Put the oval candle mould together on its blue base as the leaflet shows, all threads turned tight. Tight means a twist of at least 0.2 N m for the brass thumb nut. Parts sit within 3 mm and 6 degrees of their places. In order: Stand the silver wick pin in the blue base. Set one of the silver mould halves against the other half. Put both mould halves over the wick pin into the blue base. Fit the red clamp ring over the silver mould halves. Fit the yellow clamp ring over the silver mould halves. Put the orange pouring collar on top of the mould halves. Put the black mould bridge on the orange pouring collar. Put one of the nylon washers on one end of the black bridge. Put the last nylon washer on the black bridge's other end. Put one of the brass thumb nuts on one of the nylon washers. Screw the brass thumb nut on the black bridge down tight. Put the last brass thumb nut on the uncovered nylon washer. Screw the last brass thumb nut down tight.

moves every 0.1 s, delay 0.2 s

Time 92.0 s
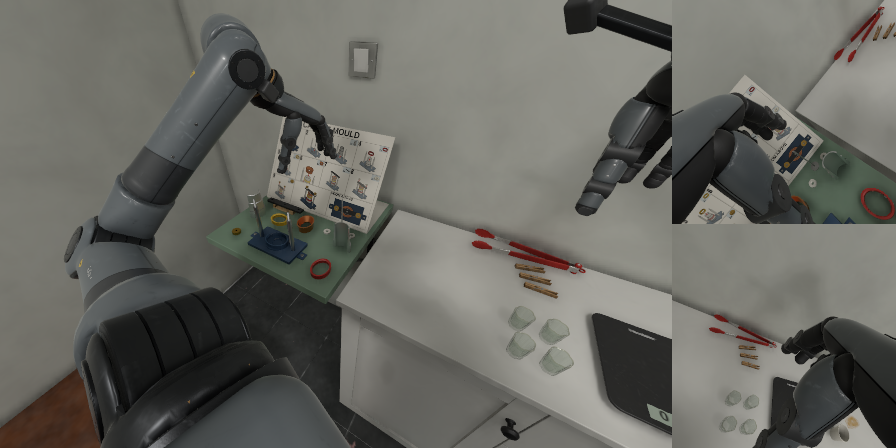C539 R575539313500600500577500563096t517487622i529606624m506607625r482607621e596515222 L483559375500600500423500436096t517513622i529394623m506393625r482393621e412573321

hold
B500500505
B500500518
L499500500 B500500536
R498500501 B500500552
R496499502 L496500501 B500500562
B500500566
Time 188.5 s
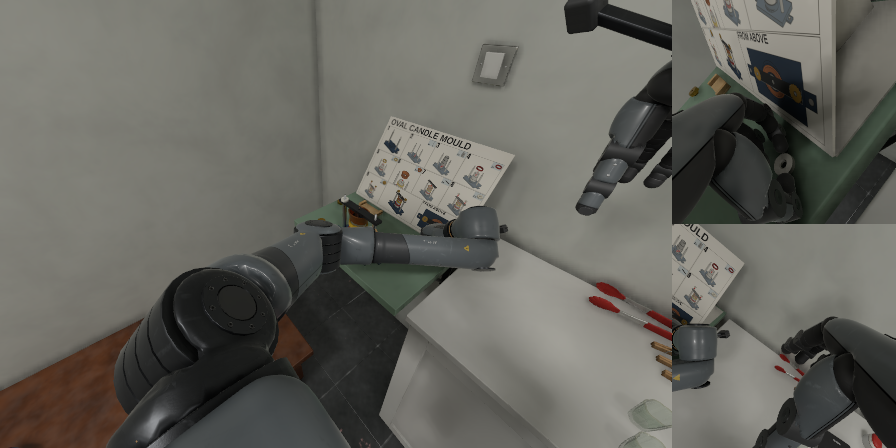C539 R575539313500600500577500563096t517487622i529606624m506607625r482607621e596515222 L570638383500600500534500406010t517473607i526436608m506456575r487460566e489588340

Lt500501500i500500501
Lt501499499i500501499m500500499r500500499
Lt501498499i500502499m500500497r500500497
Lt501496499i500503499
Lm500500497r500500497
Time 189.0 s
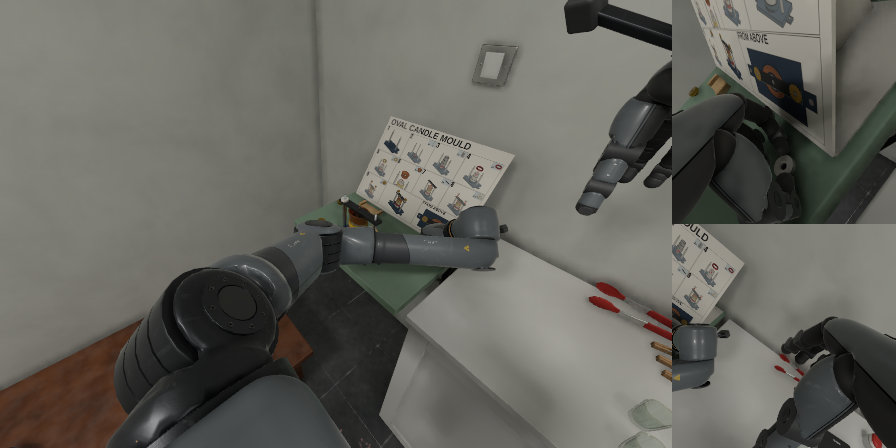C539 R575539313500600500577500563096t517487622i529606624m506607625r482607621e596515222 L570638383500600500534500406008t517472607i525439608m506456574r487460566e489588339

Li500504499m500500497r500500497
Lm500500497r500500497
L499500500t500497499m500500497r500500497
L499497500
L499493501m500500497r500499498
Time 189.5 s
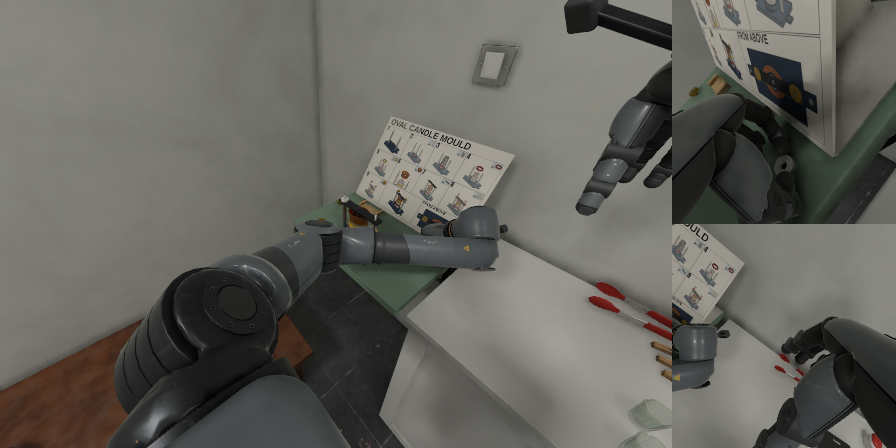C539 R575539313500600500577500563096t517487622i529606623m506607625r482607621e596515222 L570638383500600500534500406007t518471607i525439609m506456569r487460561e489588340

L499484501500502500500
L497475500500504500500
L490464499500510500500t501496499i500504498m500499499r500499499e480485512
L484456499500517500500e468480515
L481452500500521500500e464479513
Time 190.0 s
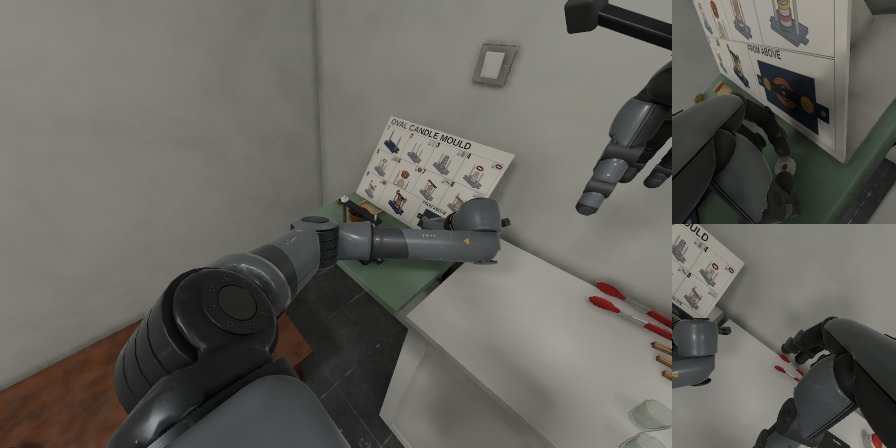C539 R575539313500600500577500563096t517487622i529606624m506607625r482607621e596515222 L568630383500600499530499404007t517471607i525439609m506456566r487459559e484584343

L481451499500521500500e464478510
L480451499500522500500e464476508
L477455499500523501500e460475505
L469466500499525500500
L462480500499527500500
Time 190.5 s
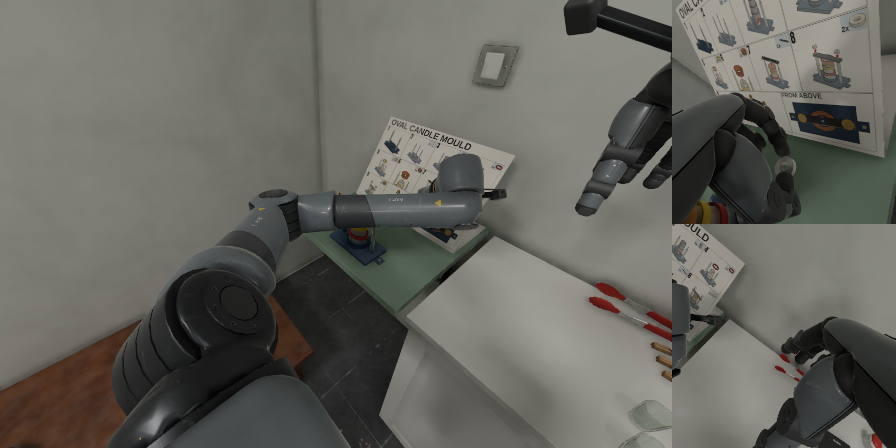C539 R575539313500600500577500563096t517487622i529606624m506607625r482607621e596516222 L558603383500600500490500401007t517471608i525439609m506455565r487458558e463572348

L456491499499527500500
L456497499499526500500
L468499498500519500500
L482500498500512500500
R502500499 L488501500499508500500e486467487
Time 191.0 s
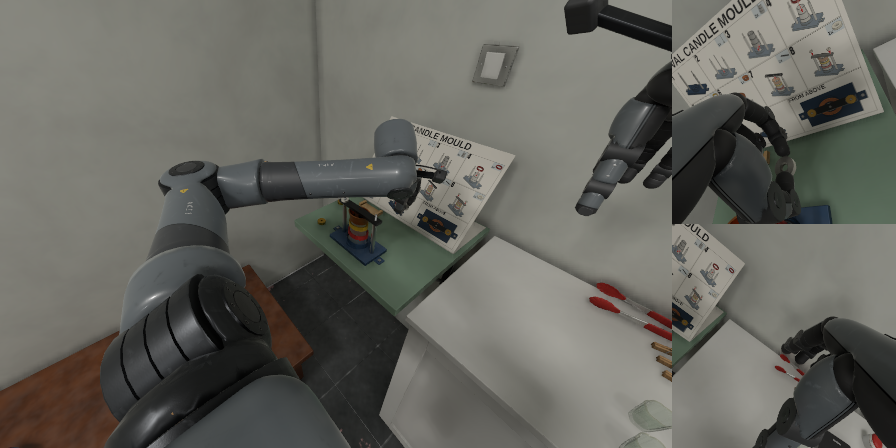C539 R575539313500600500577500563096t517487622i529606623m506607625r482607621e597516222 L537595383500600500444500417007t517471608i525439609m506455565r487458558e433554339

L487501502499507500500e492445482
L486500500500508500500
L487500497500509500500
R500500499 L487501498500508500500
L486506501500507500500
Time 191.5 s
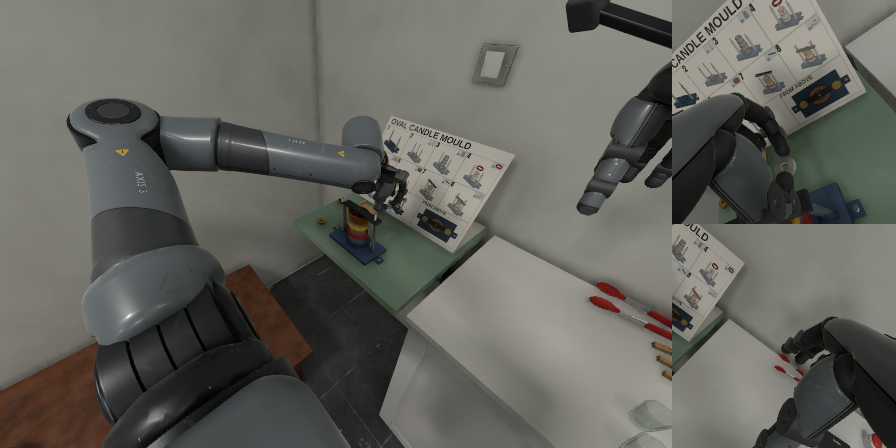C539 R575538313500600500577500563096t517487622i529606624m506607625r482607621e596515222 L529595382500600500431500428007t517471608i525439609m506455565r487458558e431523328

L487510502500506500500
R499500501 L493506502
L498501500500501500500
hold
hold
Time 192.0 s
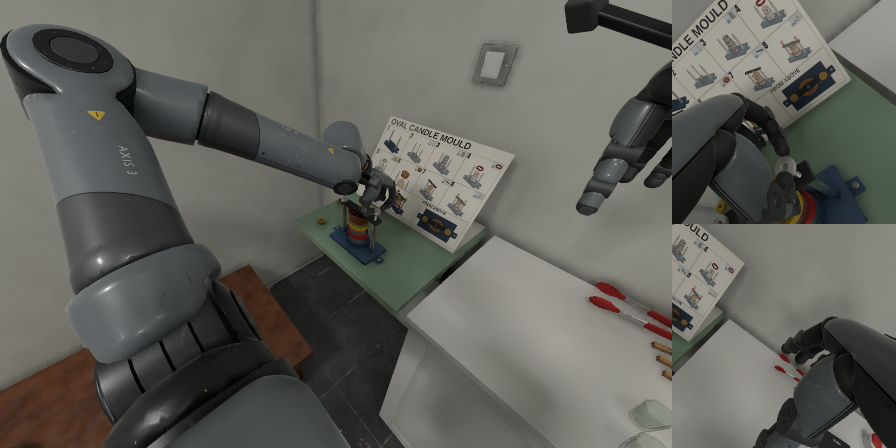C539 R575539313500600500577500563096t517487622i529606624m506607625r482607621e596515222 L524598382500600500424500436007t517471608i525439609m506455565r487458558e432517324

L500499501497500500500
L500500501495500500500
L500503500
L501506499
L500507499
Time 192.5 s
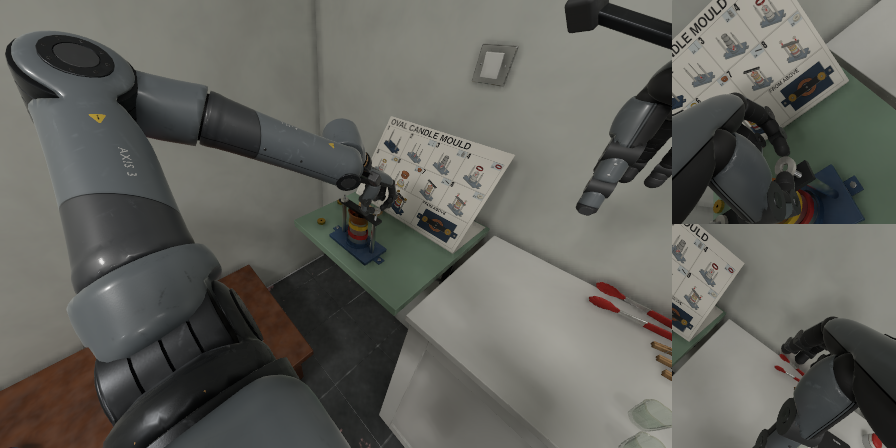C539 R575539313500600500577500563096t517487622i529606624m506607625r482607621e596515222 L524598382500600496423497436007t517471608i525439609m506455565r487458558e431520326

L500508499
L500510500
L500511500
L500507500
hold
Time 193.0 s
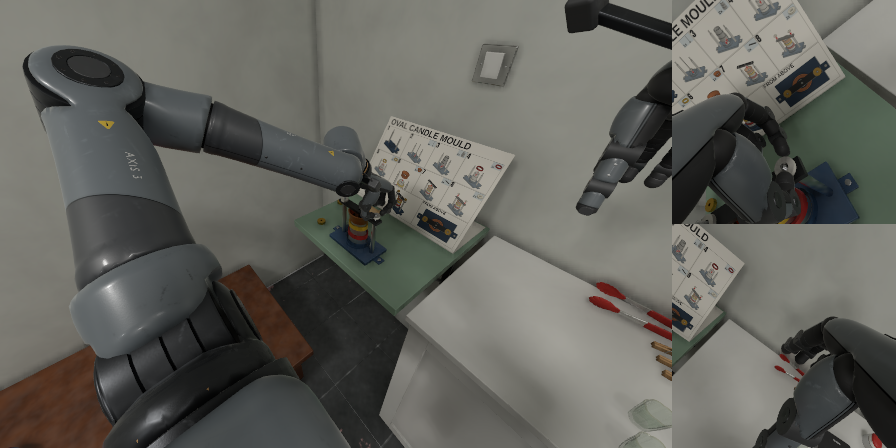C539 R575539313500600500577500563096t517487622i529606624m506607625r482607621e596515222 L524603382500600496423497436007t517471608i525439609m506455565r487458558e431523328

hold
hold
L500500500t500497499i500503499
Lt500499500i500501500
Lt500501500i500499500
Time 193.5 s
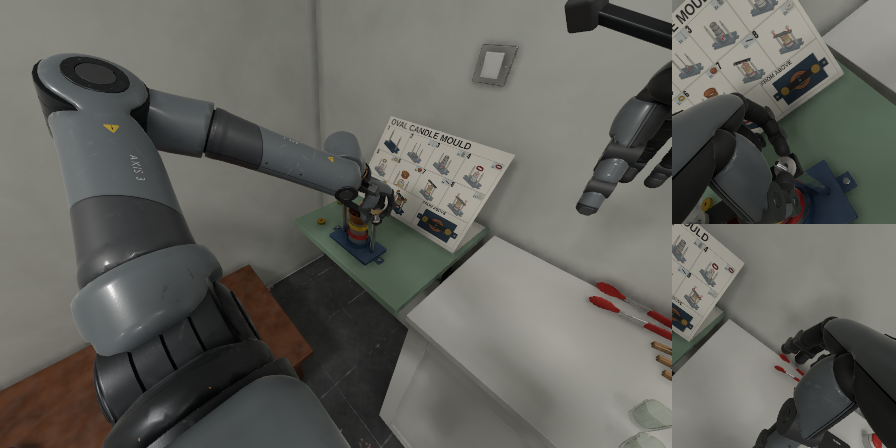C539 R575539313500600500577500563096t517487622i529606624m506607625r482607621e596515222 L524604382500600496423497436007t517471608i525439609m506455565r487458558e430523328

Lt500502500i500498500
Lt500503500i500497500
Lt500503500i500495500m500501504r500501504
Lm500500506r500501505
Li500497500m500500506r500501506
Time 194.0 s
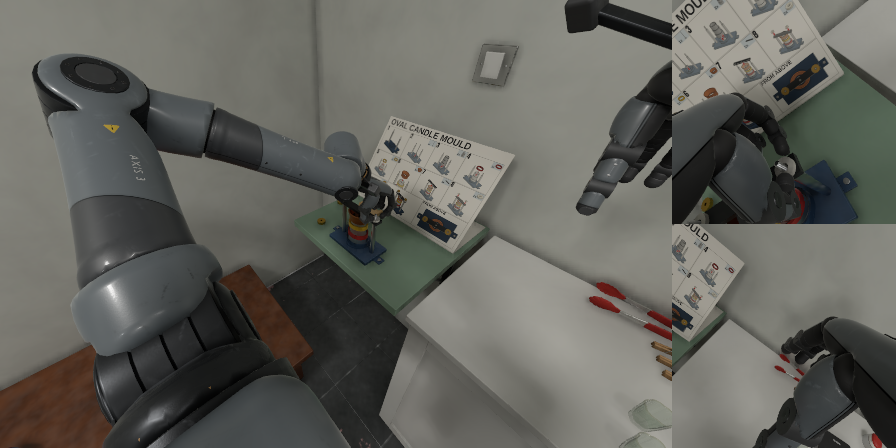C539 R575539313500600500577500563096t517487622i529606624m506607625r482607621e596515222 L524604382500600496423497436011t517473608i525437609m506455566r487458558e430523328

L500498500m500500505r500501505
L500489500m500501504
L500479500r500500502e503483491
L500476499
L500479499
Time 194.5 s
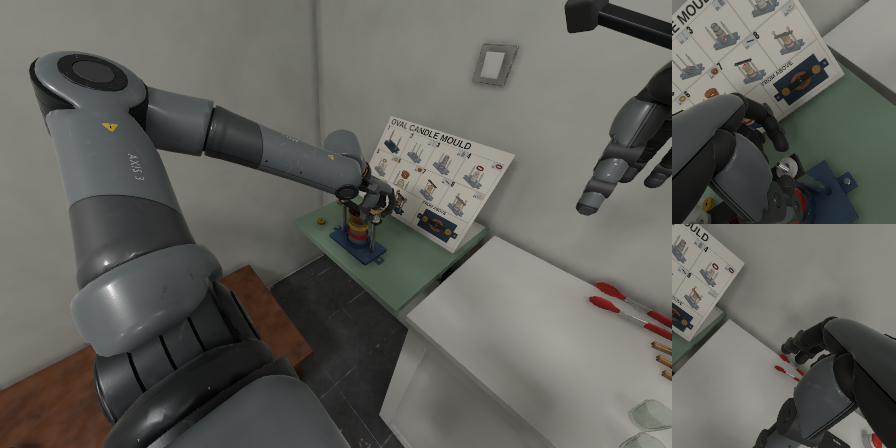C539 R575539313500600500577500563096t517487622i529606624m506607625r482607621e596515222 L524601382500600496423497436013t517475608i526433609m506456574r487460566e431520326

L500487500
hold
hold
hold
hold
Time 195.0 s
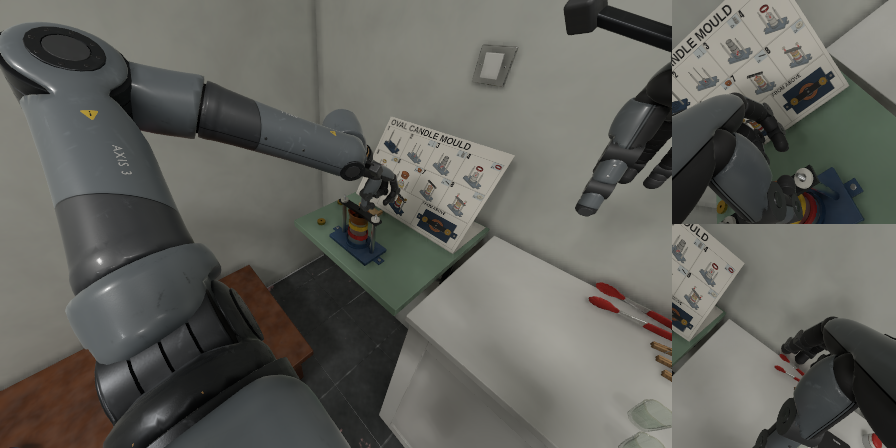C539 R575539313500600500577500563096t517487622i529606623m506607625r482607621e596515222 L524594382500600496423497436013t517475608i526433609m506457575r487460566e431517324

Lt500502504i500496506m500500505
Lt500512512i501484514m500498520
Lt500524516i502470515m500477541
Lt500532510i503470508m500444543
Lt501525503i502478500m500446528
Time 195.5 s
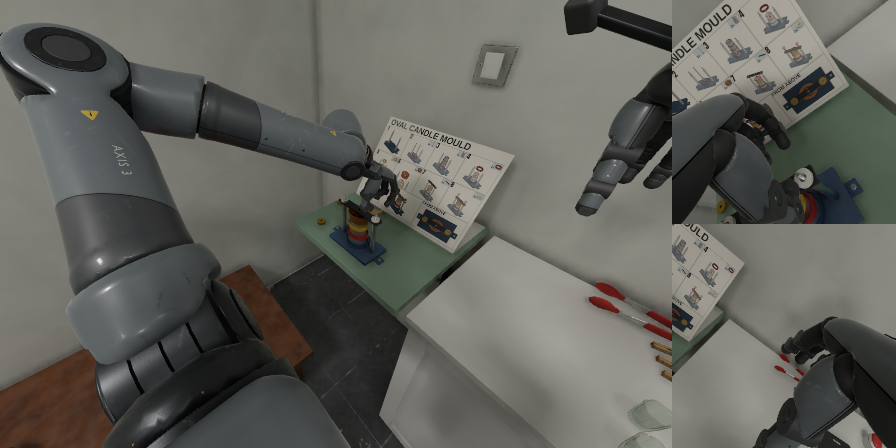C539 R575539313500600500577500563096t517487622i529606624m506607625r482607621e596515222 L524594382500600496423497436035t517486619i527416623m506454597r487460566e431517324

Lm500459508
Lt500507499m500481500
hold
Lm500497500
hold
